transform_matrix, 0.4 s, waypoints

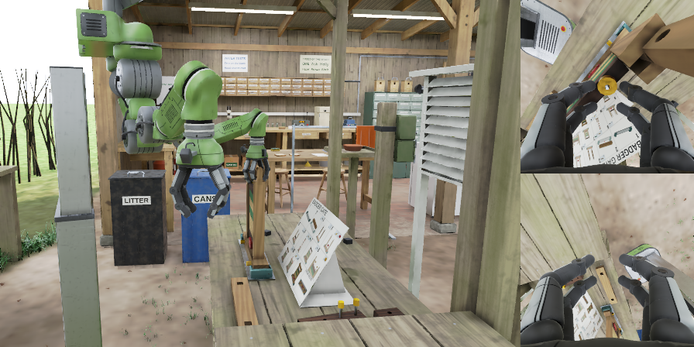R 140 -676 1137, 1 0 -100, -85 53 -1, 34, tips 19 -25 147, 18 25 147, -18 24 146, -18 -25 147. L 582 95 1027, 0 0 -100, 91 42 0, 33, tips 18 25 147, 18 -25 147, -18 -23 147, -18 23 146. Base. Camera -75 -1495 1364, 38 91 -18, 92 -39 1
right matrix: -0.531 -0.847 0.010 0.140 -0.847 0.532 0.005 -0.676 -0.009 -0.006 -1.000 1.137; gripper: 0.034; thumb: 0.019 -0.025 0.147; index: 0.018 0.025 0.147; middle: -0.018 0.024 0.146; ring: -0.018 -0.025 0.147
left matrix: -0.417 0.909 -0.003 0.582 0.909 0.417 -0.001 0.095 0.001 -0.003 -1.000 1.027; gripper: 0.033; thumb: 0.018 0.025 0.147; index: 0.018 -0.025 0.147; middle: -0.018 -0.023 0.147; ring: -0.018 0.023 0.146
base: 0.000 0.000 0.000

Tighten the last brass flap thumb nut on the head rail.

right matrix: -0.535 -0.845 0.005 0.139 -0.845 0.535 0.001 -0.677 -0.003 -0.004 -1.000 1.137; middle: -0.018 0.025 0.146; ring: -0.018 -0.024 0.147
left matrix: -0.448 0.894 -0.001 0.582 0.894 0.448 -0.007 0.095 -0.006 -0.004 -1.000 1.027; gripper: 0.026; thumb: 0.018 0.020 0.147; index: 0.018 -0.021 0.147; middle: -0.018 -0.020 0.147; ring: -0.018 0.020 0.147
